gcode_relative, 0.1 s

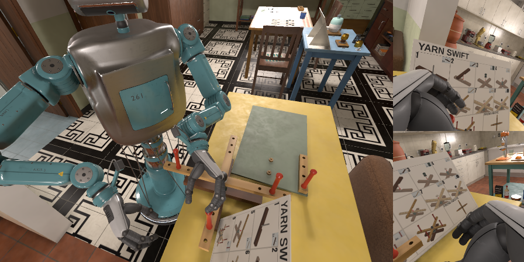R 520 -206 141, 40 65 -64, 85 -52 0, 39, tips 15 20 124, 21 74 125, 4 74 125. L 573 -85 213, 42 -77 -48, -88 -48 -1, 40, tips 15 -19 125, 21 -74 126, 3 -74 126. Base. Camera 759 -207 678, -60 41 -69, 59 81 -4

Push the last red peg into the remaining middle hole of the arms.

T1 G91 G1 X0.0 Y0.0 Z0.0 A0.0 B0.0 C0.0 S39.0
T2 G91 G1 X0.0 Y0.0 Z0.0 A0.0 B0.0 C0.0 S39.3
